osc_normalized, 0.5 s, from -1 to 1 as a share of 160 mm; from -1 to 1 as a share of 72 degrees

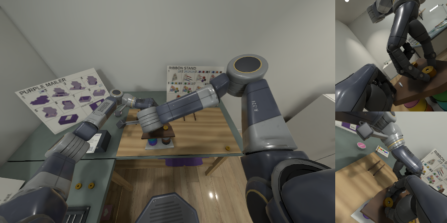R 446 25 163, 0 0 -100, 100 1 0, 16, tips 11 31 123, 24 62 126, 7 62 125, -9 40 59, -21 40 53. L 537 -15 156, -16 -57 -81, 21 78 -59, 0, tips 21 -44 80, 17 -47 124, 6 -44 75, -10 -40 66, -23 -38 59. Base. Camera 110 -12 642, 67 -10 -73, -15 -99 0

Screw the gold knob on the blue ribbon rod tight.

[0.001, 0.004, -0.002, 0.004, -0.003, -0.380, 0.99, 0.018, 0.031, -0.009, -0.001, -0.017, -0.004, -0.005, -0.015, -0.002, -0.005, 0.008, -0.010, -0.004, 0.012, -0.011, 0.000, 0.000, 0.000, 0.000, 0.000, 0.000, 1.00, 0.000, 0.000, 0.000, 0.000, 0.000, 0.000, 0.000, 0.000, 0.000, 0.000, 0.000, 0.000, 0.000, 0.000, 0.000, 0.000, 0.000, 0.000]
